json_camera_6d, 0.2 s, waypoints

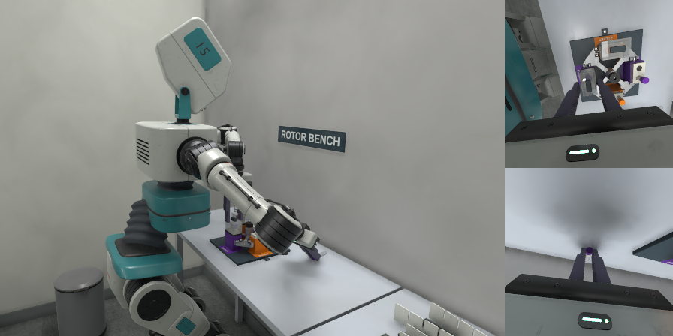R 226 319 1169, 49 62 61, -69 -15 71, 15. L -70 187 1207, -3 98 18, 85 -7 53, 45. Base. Camera 1232, 3 -98 -18
{"right": {"position": [0.226, 0.319, 1.169], "rotation": [-0.532, 0.767, -0.359, -0.692, -0.149, 0.706], "gripper": 0.015}, "left": {"position": [-0.070, 0.187, 1.207], "rotation": [-0.531, -0.171, 0.830, 0.847, -0.072, 0.526], "gripper": 0.045}, "base": [0.000, 0.000, 0.000]}

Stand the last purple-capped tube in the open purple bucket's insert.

{"right": {"position": [0.226, 0.319, 1.169], "rotation": [-0.531, 0.767, -0.359, -0.692, -0.149, 0.706], "gripper": 0.011}, "left": {"position": [-0.069, 0.182, 1.206], "rotation": [-0.531, -0.170, 0.830, 0.847, -0.072, 0.527], "gripper": 0.045}, "base": [0.000, 0.000, 0.000]}
